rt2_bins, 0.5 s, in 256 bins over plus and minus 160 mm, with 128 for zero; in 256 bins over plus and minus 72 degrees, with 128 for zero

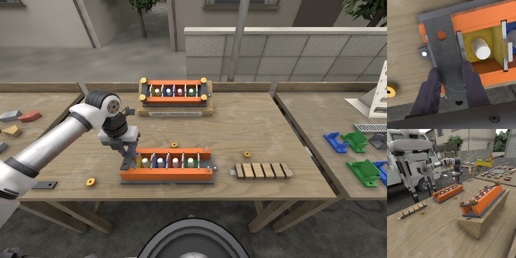R 585 239 110, 0 0 -100, 0 -100 0, 27. Base. Head 0 45. Camera 251 0 572, 71 0 -71, 0 -100 0

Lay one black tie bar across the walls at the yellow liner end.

0 128 136 127 128 128 128 217 128 128 128 128 128
